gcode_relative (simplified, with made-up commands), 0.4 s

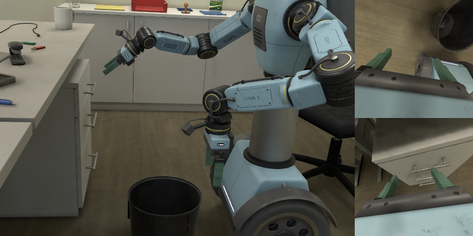R 631 -308 622, 76 1 -64, 0 -100 -1, 86. L 304 373 511, 0 0 -100, 0 -100 0, 110. Camera 534 1330 1030, -12 -93 -35, -99 11 6

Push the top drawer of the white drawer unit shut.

M2
